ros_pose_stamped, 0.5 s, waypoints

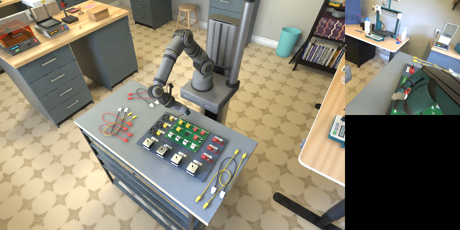R 386 106 951, -49 2 -87, 5 100 0, 6, tips 10 26 105, 14 52 106, 6 38 54. Base. Camera 1009 553 1758, -51 -45 -73, -62 78 -5
pose: {position: {x: 0.3864, y: 0.1061, z: 0.9514}, orientation: {x: -0.026, y: -0.967, z: -0.005, w: 0.252}}
gripper: {position: 0.0063}
thumb: {thumb_x: 0.0104, thumb_y: 0.0258, thumb_z: 0.1045}
index: {index_x: 0.0136, index_y: 0.0520, index_z: 0.1058}
middle: {middle_x: 0.0058, middle_y: 0.0375, middle_z: 0.0544}
base: {forward: 0.0000, left: 0.0000, turn_left: 0.000}

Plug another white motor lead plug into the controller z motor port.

pose: {position: {x: 0.3459, y: 0.1104, z: 0.8953}, orientation: {x: -0.043, y: -0.909, z: -0.019, w: 0.414}}
gripper: {position: 0.0000}
thumb: {thumb_x: 0.0112, thumb_y: 0.0336, thumb_z: 0.1027}
index: {index_x: 0.0145, index_y: 0.0438, index_z: 0.1035}
middle: {middle_x: 0.0058, middle_y: 0.0376, middle_z: 0.0537}
base: {forward: 0.0000, left: 0.0001, turn_left: 0.000}
